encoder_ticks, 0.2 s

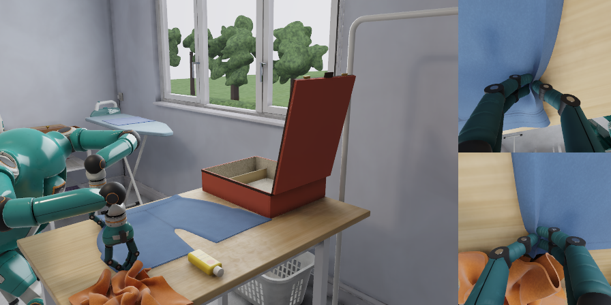R joints 81 76 -37 78 -97 97 155, 582 -419 17, 2 3 -100, 71 70 3, 0, tips 0 -3 144, 12 11 146, -12 11 145. L joints 124 20 -80 94 -89 87 -55, 401 -127 18, 4 1 -100, -91 -42 -4, 0, tips 0 4 145, 12 -11 147, -12 -15 146. Torso joints 334. Base. Camera 1004 -1391 624, -10 96 -25, 100 10 -1
2968,2911,1623,2934,940,3149,3809,0,0,-3,144,12,11,146,-12,11,145,3462,2280,1143,3117,1030,3035,1422,0,0,4,145,12,-11,147,-12,-15,146,334,0,0,2048

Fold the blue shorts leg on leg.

2966,2908,1621,2930,937,3146,3806,0,0,22,128,12,-11,136,-12,-9,136,3459,2277,1140,3114,1031,3033,1419,0,0,-22,128,12,14,135,-12,7,137,334,0,0,2048
